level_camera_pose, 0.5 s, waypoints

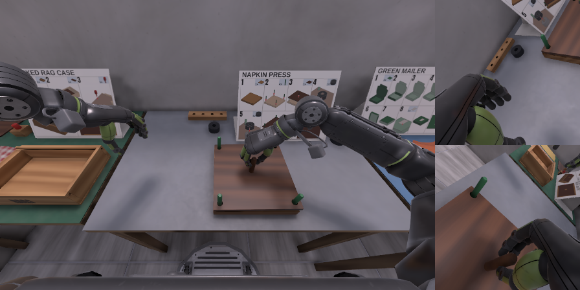R 122 402 286, 0 100 6, -100 1 -6, 10, tips 15 34 124, 24 60 125, 7 57 124, -10 43 56, -22 42 51. L -241 299 281, 0 100 1, -50 1 -87, 60, tips 15 -10 124, 21 -84 126, 4 -84 126, -13 -85 122, -27 -87 109. Base. Head 0 48. Camera 503, 0 74 67, 100 0 0
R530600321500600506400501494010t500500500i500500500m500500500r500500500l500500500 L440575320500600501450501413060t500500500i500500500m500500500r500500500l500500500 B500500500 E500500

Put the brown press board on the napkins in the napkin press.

R530600321501600505400502494037t500487500i500511500m500515501r500497505l501498505 B499500500
